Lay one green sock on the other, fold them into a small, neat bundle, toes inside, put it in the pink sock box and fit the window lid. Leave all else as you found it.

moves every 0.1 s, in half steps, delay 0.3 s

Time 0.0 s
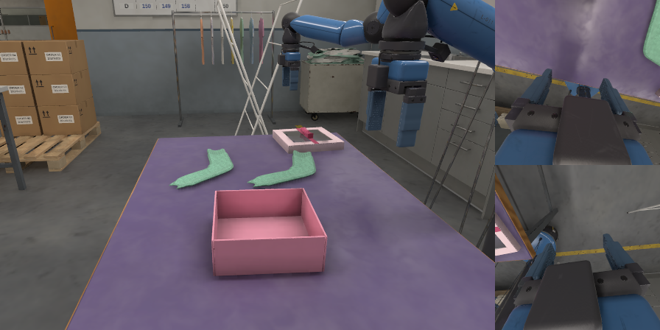C521 R538553593500600500483500599094e600499543 L559545398500600500483500599094e635510404

hold
B502501498
B508502491
B516504483
B523506476
B528507471
B530508468
B530508468
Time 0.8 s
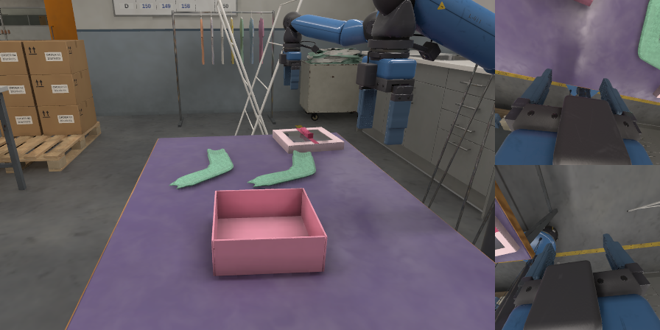C521 R539553596500600500487500599094e599499543 L553544400500600500487500599094e630510403

B528507469
B524506473
B518505479
B511503488
B505501495
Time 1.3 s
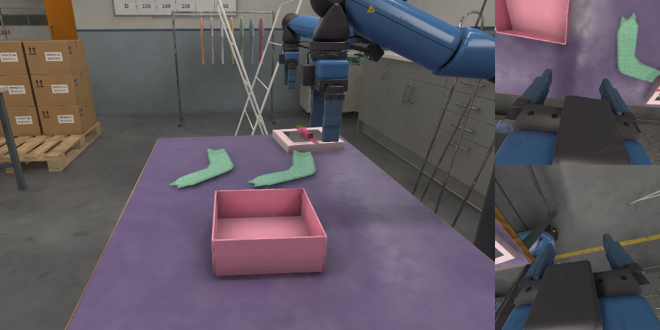C521 R540553604500600500499500600094e594499544 L530545407500600500499500600094e608510402

hold
B501501499
B502501498
B503501497
B504501496
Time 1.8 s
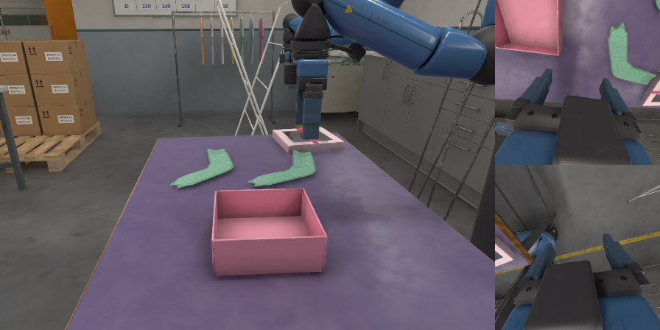C521 R541553606500600500502500600094e592499545 L524545410500600500502500600094e600510402

B505501495
R500500500 B506501494
B507502493
B507502492
B507502492
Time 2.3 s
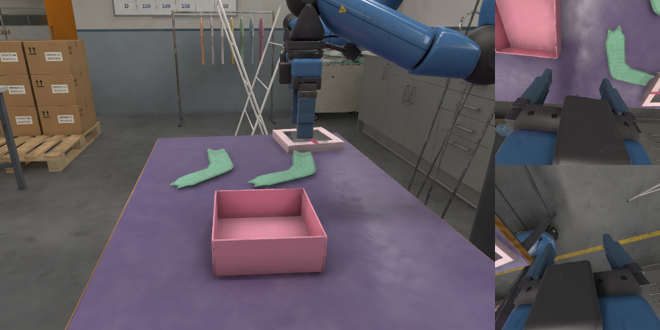C521 R541553607500600500503500600094e591499545 L522545412500600500503500600094e598510402

B508502491
B509503490
B509503490
B509503490
B510502490
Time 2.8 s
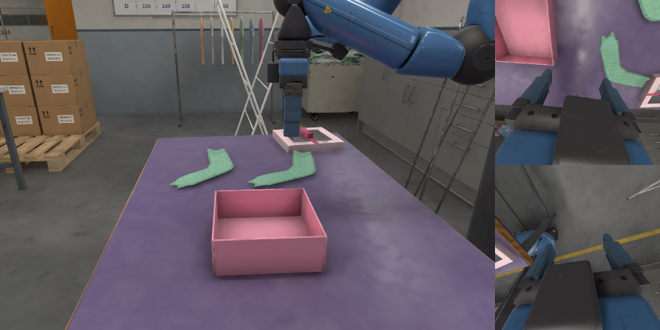C521 R542553609500600500507500600094e590499545 L516545414500600500507500600094e592510402

B510503489
B510503489
B510503489
B511502489
B510503489
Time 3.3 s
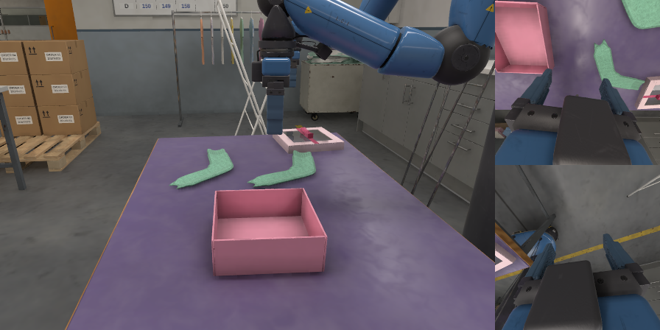C521 R543553612500600500511500599094e589499546 L509545418500600500511500599094e585510403

B510503490
B509503490
B509502490
B509502490
B509502491
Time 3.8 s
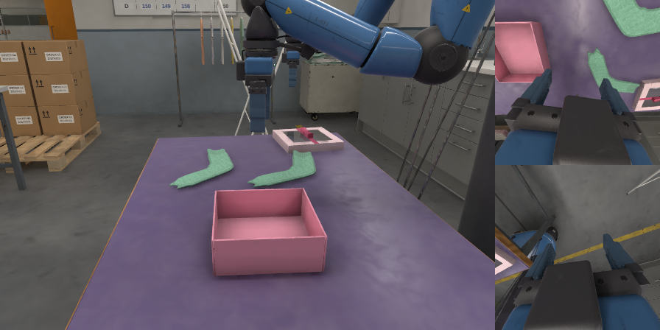C521 R544553614500600500515500599094e587499547 L502545422500600500515500599094e577510404

B508503491
B507502492
B506502493
B506502494
B505502494
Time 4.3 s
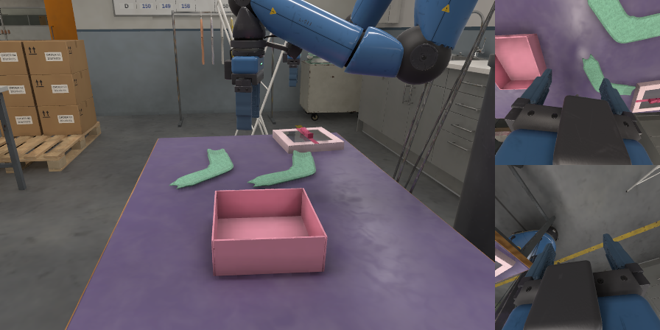C521 R545553617500600500518500598094e586499548 L496545426500600500518500598094e570510405

B504501495
B504501496
hold
B502500498
hold
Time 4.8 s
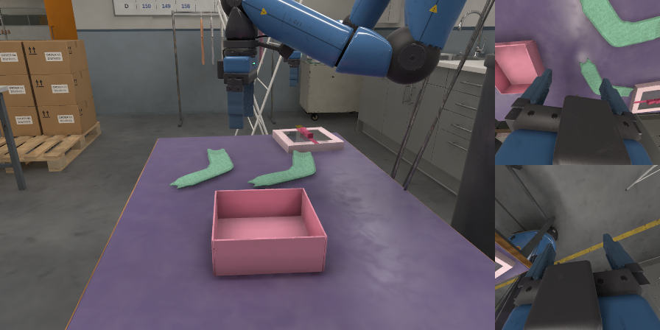C521 R546553618500600500521500598094e585499548 L493545429500600500520500598094e566510406

hold
hold
hold
hold
hold
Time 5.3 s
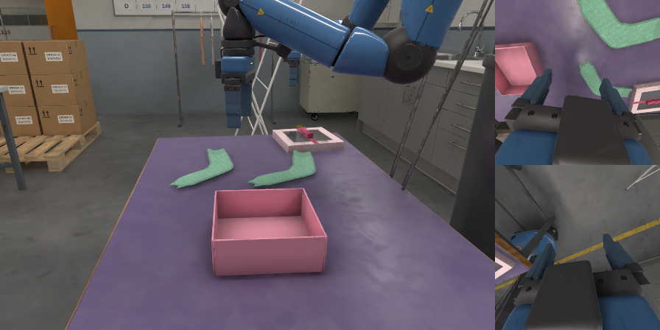C521 R546553618500600500521500598094e584499548 L492545429500600500521500598094e565510407

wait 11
R500500494500500500460 L500500500500502500460
R497500468500500500460 L504508502500506500460
R493500437500498500460 L508518503500512500460
R493502413 L510522503502518500500
R494502401500498500460 L508524505502518500460
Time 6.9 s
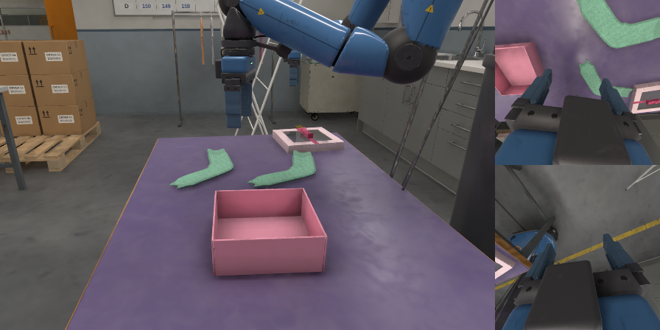C521 R546553618500600500521500598094e585499548 L492545429500600500522500598094e565510407

R492502399500496500461 L508524505502518500468
R490502399 L510524505502520500500
R490502399498498500500 L509526507500520500500
R492504401498498500500 L509526507500520500500
R492504399498498500500 L509524507502520498500
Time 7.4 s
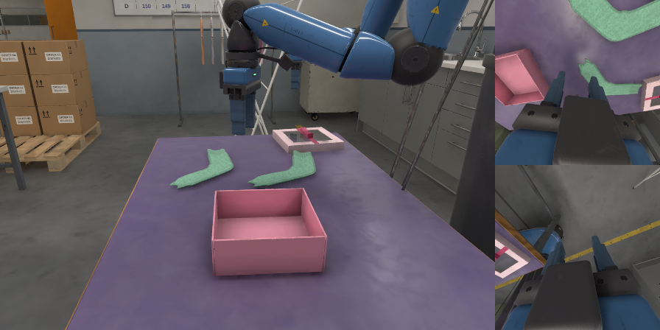C521 R544553595500600501519499598054e590508530 L494551431500600501536499593040e568511406

R490502399498496500500 L510524505502520498500
R490502399 L510526505500520500500
R490502399 L510526505500518500500
R490502399498498500500 L510524505502518500500
R490504399498496500500 L508524505502520500500
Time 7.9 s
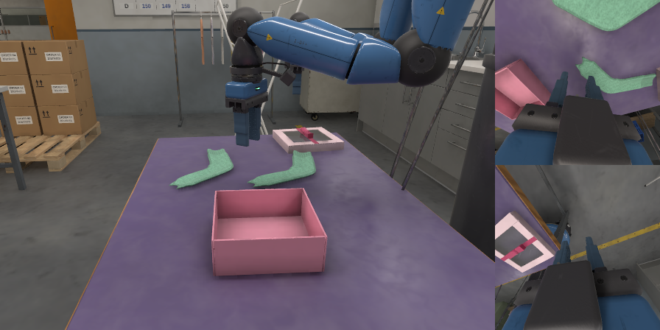C521 R542554567500600501516499599033e599512514 L497558432502600502554498584037e571511405

R490504399 L506526504502520500500
R490502399500498502500 L508526505500520498500
R490502399500496502500 L508526505500520498500
R490504399 L506526502502518500500
R490504399498498500500 L504526502502518500500
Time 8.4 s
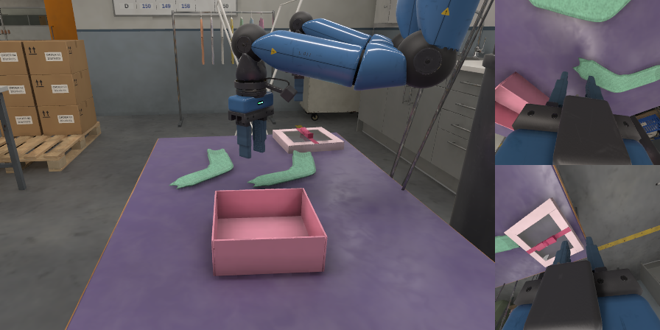C521 R539555539501600501514499599033e610513505 L499566434502600502568497573037e573512405

R488502399498498500500 L504526502500520498500
R488502397498496500500 L504526502500520500500
R488502399 L504528502502518500500
R488504399 L504528502502516500500
R490510401498498502500 L502524500500512500500
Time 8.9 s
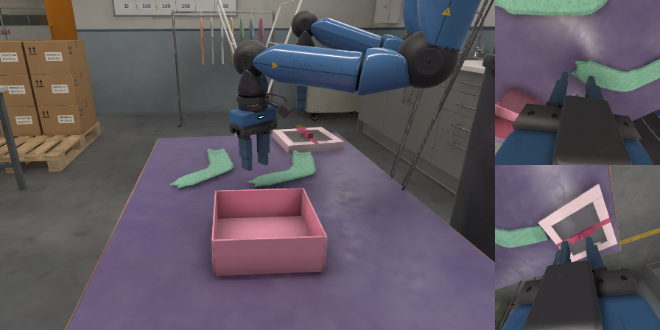C521 R537555510500600501512499599033e615512505 L501573435504600502581495559037e573512405

R491536417 L502522500
R491564437498498500500 L500518500500502500500
R495584465 L500514500
R497594490 L500510500
R498582500 L500508502
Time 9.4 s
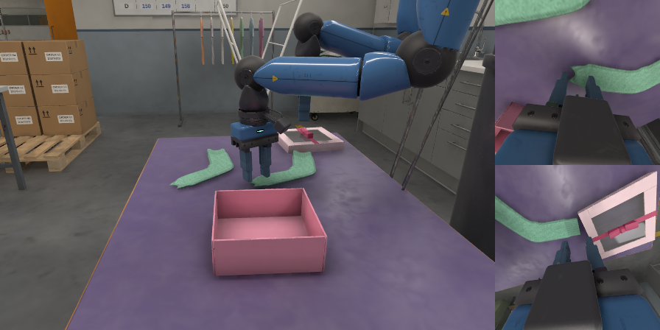C521 R535559484500600501509499600033e611513507 L501580435504600502588495548037e573512405

R500562500 L500508502
R500544500 L500508500
R498528500 L500506498
R498512500 L500508498
hold
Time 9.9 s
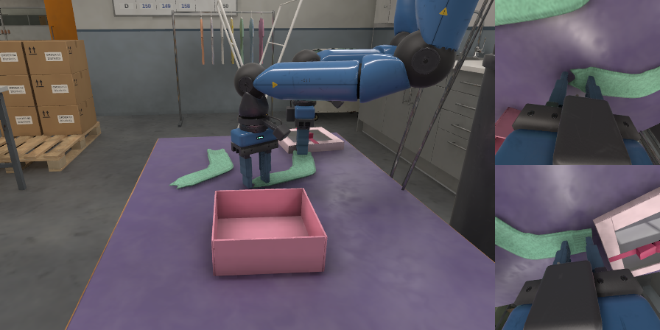C521 R535581480500600501509499600033e609513506 L501584435504600502588495548037e572512405

hold
R500508498498500498490 L502506500500500498490
R498506496500500500490 L504506502500500498490
R499506490500500500490 L510506505502500498490
R499506484 L517506507
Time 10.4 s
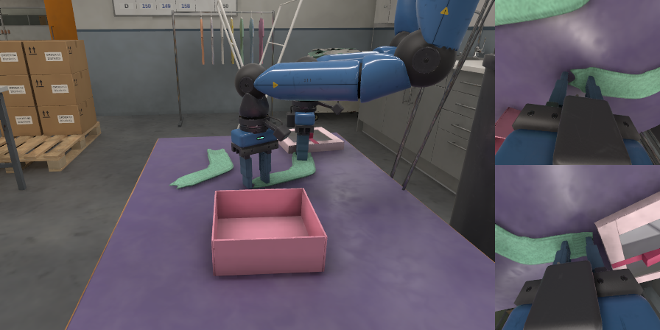C521 R534584480500600500509500600033e609513506 L501584435504600502588496548036e572512405

R499506484500500500490 L517506507500500498490
R499506490500500500490 L516506505500500498490
R500506494498500498490 L510504503500500498490
R500506498498500498490 L506504500500500498490
R500506500500500500494
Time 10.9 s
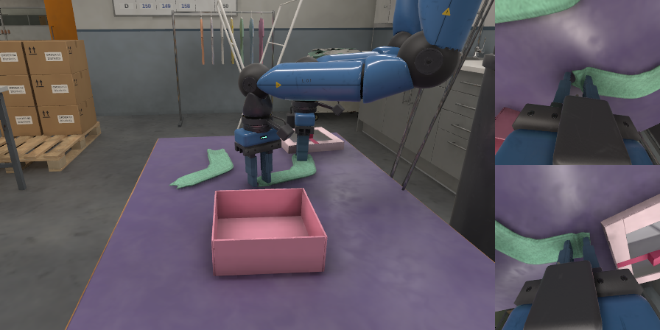C521 R534584477499600501509499600023e608513506 L504584436504600502588496547027e574512405

R500506500500500500494
R502506500 L502504500502500500491
L500504500502500500491
L500504498500500500492
L500504498500500500495
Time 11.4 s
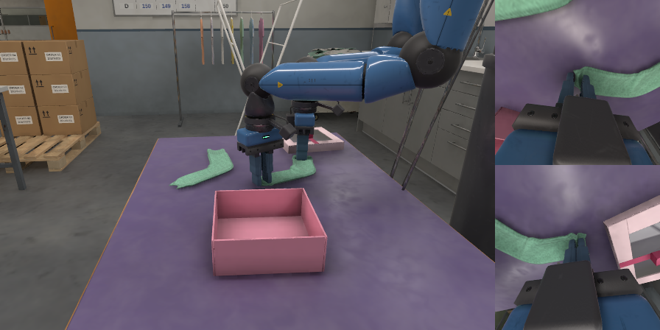C521 R534584476499600500509500600005e607513505 L505584437504600502588495547017e574512405

hold
hold
hold
R490480501 L494482500
R476454502500498498500 L484458499498498500500
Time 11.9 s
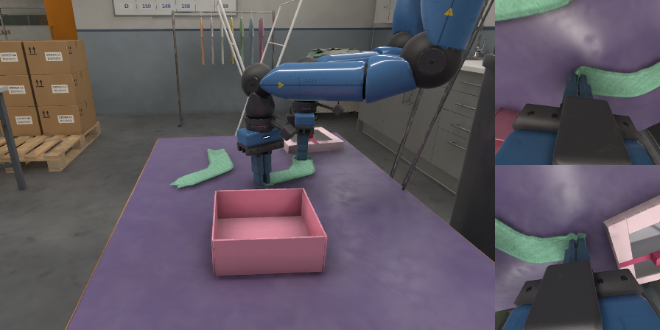C521 R534584476499600500509500600005e607513505 L505584437504600503588495547008e575512405

R452438504500492500500 L466442499498492500500
R433440507500486500500 L452442498500486500500
R417460507500482500500 L436458497500484502500
R403484508500482500500 L424478496498482502500
R399496510500482500500 L418492497498482502500
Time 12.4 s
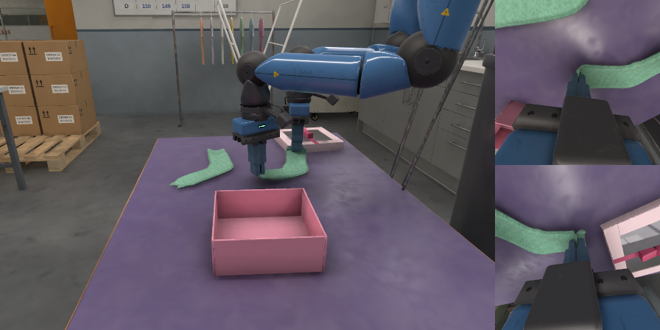C521 R528575477500600500506500600005e603513504 L501576437504600502587495550003e572512405

R399498510500480500500 L414498497498482504500
R399498508502480500500 L416498495498482504500
R401500508502482500500 L418500495498482504500
R405508508500484502500 L422514498498484504500
R411518507500488502500 L430526498498488502500
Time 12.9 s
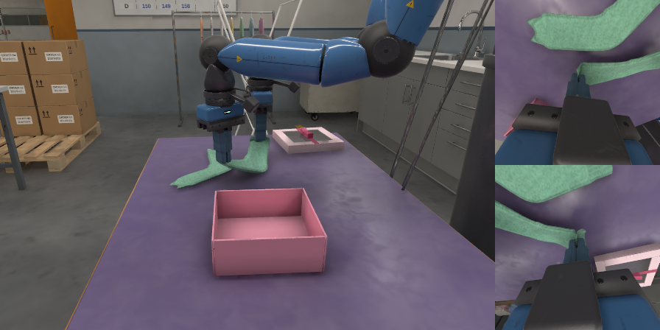C521 R502570479500600500489501599005e580508499 L480570436502600502577497563003e555507410

R433534507500494500500 L450538500
R457548505 L468546501500498502500
R478546502 L484540503
R490532501 L494526501
R498518502500500502500 L500514500
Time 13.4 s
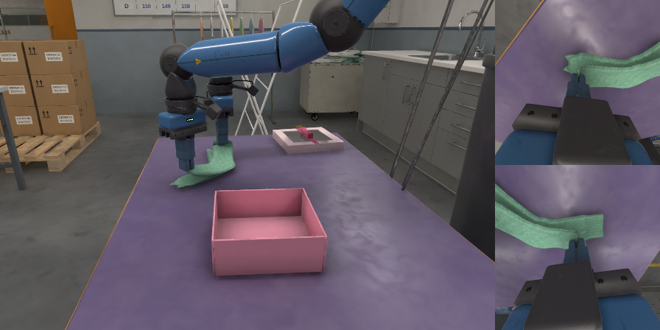C521 R478574481501600500476500597005e553494495 L460575435501600500569499572003e535496414

L502504500
R502502500
hold
R500500500500500500525 L500500500500500500540
L500500500500500500540
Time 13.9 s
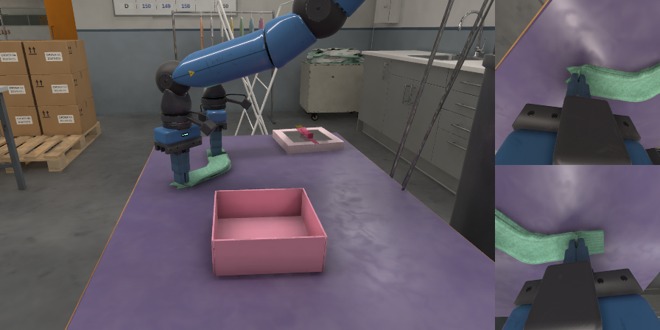C521 R474582481500600500476500597005e543485494 L458582435500600500569500573003e529491416

R500498502 L500498498500500500540
R500498506 L496494498500500500538
R499498510 L494494498502500498500
R496498520 L494496498
R493498532 L496498500502498498500
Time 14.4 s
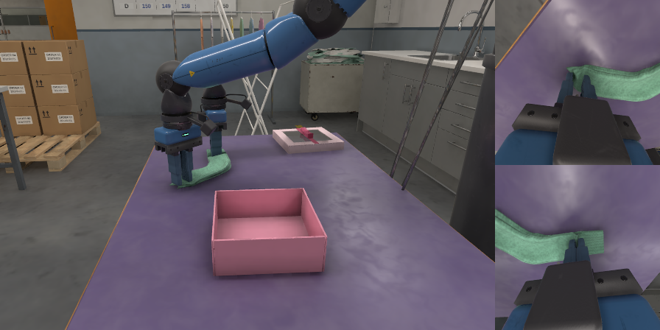C521 R474582482500600500476500597006e543485494 L458582435500600500569500573027e529492416

R491494539 L498502502502498498500
R488490547 L500508500502500498500
R490474553 L500512500502500498500
R495452560500504500500 L500514500
R509444565500508500500 L500510500
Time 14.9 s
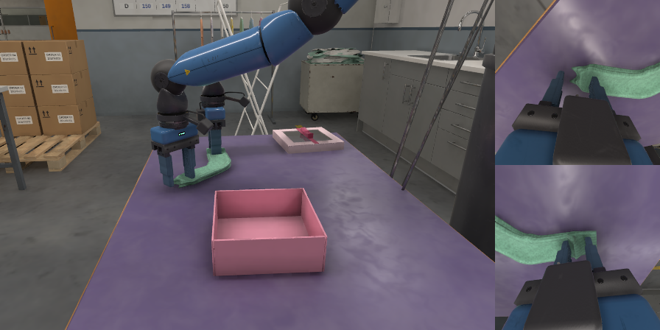C521 R473581488500600500476500597030e543485497 L457582435501600502568498573050e526489416

R520444570500510500500 L502506500
R530450571500512500500
R534454571502512500500
R531460563502510498500
R526468550500508498500
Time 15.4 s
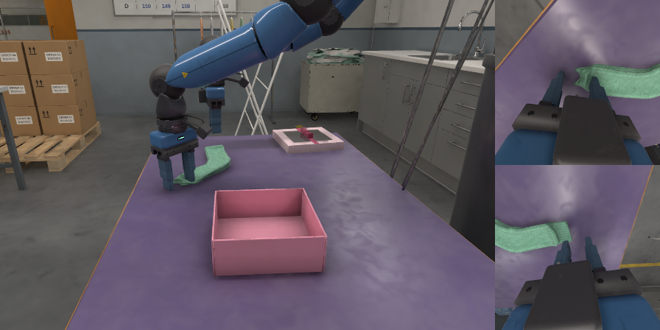C521 R473569505500600500480500598030e551493506 L457584435502600503568496573050e522486416

R517480532500506498500
hold
hold
R498500498500500500500
R498500500
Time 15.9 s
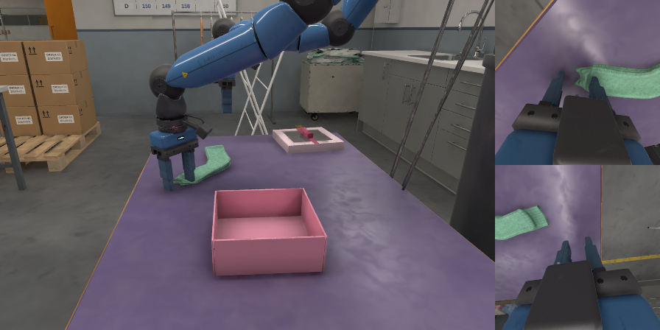C521 R481559520500600500489500599030e560499511 L457584435503600503568496573050e522486416

L502506500498500500460
L504506500498500500460
L506506504500500502460
L511506509
L517506513498500500460
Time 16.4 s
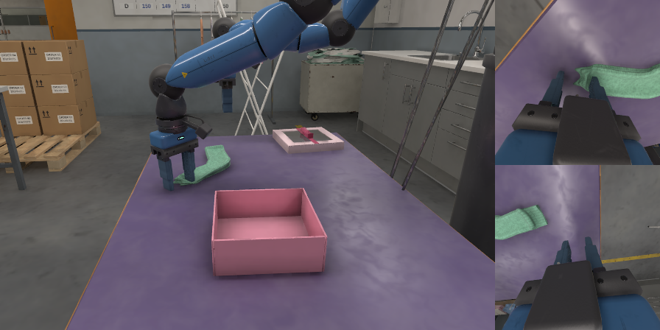C521 R481559521500600500489500599030e560499511 L457584435503600503568496573050e522485416

L519506516498500500467
L517506515
L511508509
hold
hold
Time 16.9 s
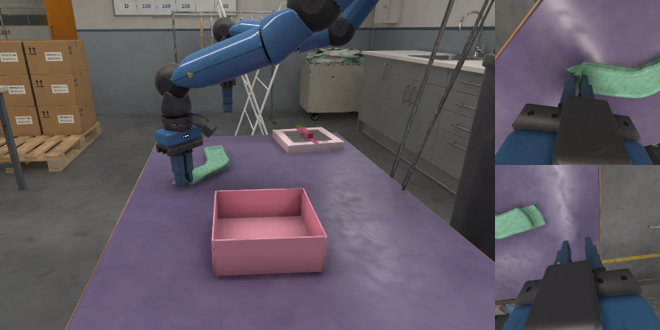C521 R481559521500600500489500599030e560499511 L459583438502600503568496573005e527489417

hold
L507482507496494504500
L515458513491488507500
L524446524485482511500
L535446535483478513500
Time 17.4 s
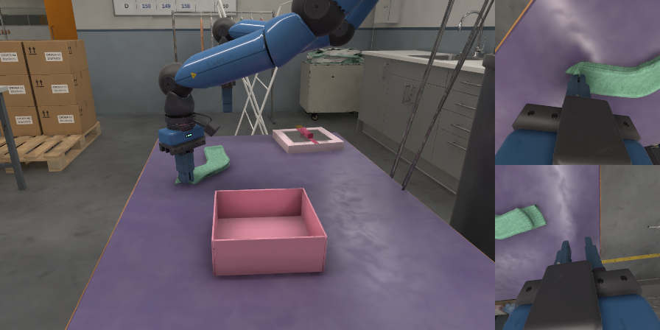C521 R481559521500600500489500599030e560499511 L460583439502600503568497573003e528491417

L545458544481478512500
L546474550481478512500
L539492559479478512500
L529508563479478510500
L519528556481478508500
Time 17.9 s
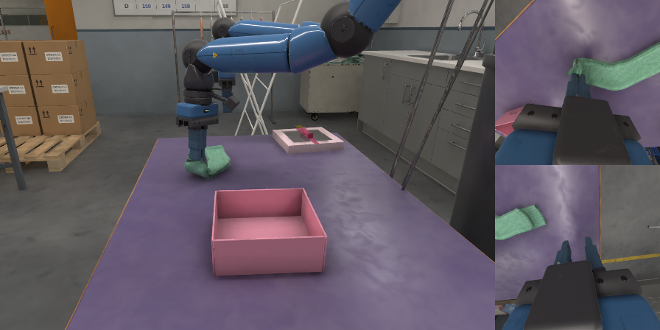C521 R481559521500600500489500599030e560499511 L467571447493599489555513583003e543500420

L514542543483480509500
L510540525487486507500
L507530511492492503500
L504516502
hold
